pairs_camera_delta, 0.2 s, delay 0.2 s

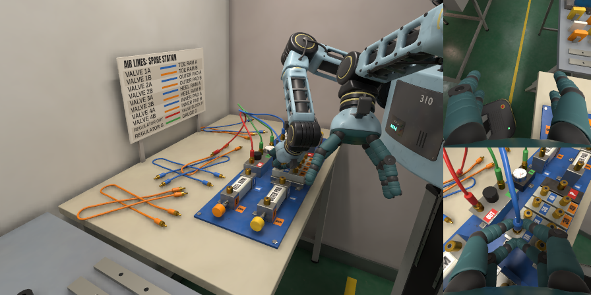R 201 47 903, -5 36 93, 100 -4 7, 7, tips 19 -10 129, 19 13 130, -19 4 130, -19 -5 130. L 224 62 477, -21 95 -24, -94 -13 32, 112, tips 19 66 131, 19 -66 131, -19 -66 131, -19 66 131. Base. Camera 495, -2 -92 -40

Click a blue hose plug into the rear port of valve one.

R: position x=+0 y=+11 z=+5 rotation rx=-0.3 ry=+0.0 rz=-0.1 grip=-7 thumb thumb_x=+0 thumb_y=+29 thumb_z=-20 index index_x=+0 index_y=-43 index_z=-35 middle middle_x=+0 middle_y=-42 middle_z=-40 ring ring_x=+0 ring_y=+41 ring_z=-40 | L: position x=-1 y=+0 z=+0 | base forward=+0 left=+0 turn_left=+0.0
